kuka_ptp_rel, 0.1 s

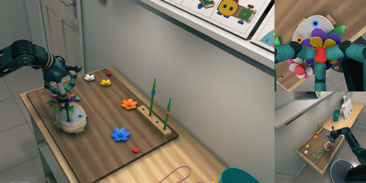R joints 25 -14 131 27 -72 139, 379 -79 1009, 22 -7 -97, -94 -28 -19, 18, tips 0 -18 136, 16 9 136, -14 8 136. Torso joints 840. Base. Camera 119 -850 1634, 49 62 -61, 82 -58 7

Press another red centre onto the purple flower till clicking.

PTP_REL {A1 0.34, A2 -0.07, A3 -0.03, A4 0.25, A5 -0.06, A6 -0.34}
GRIP(3.5)
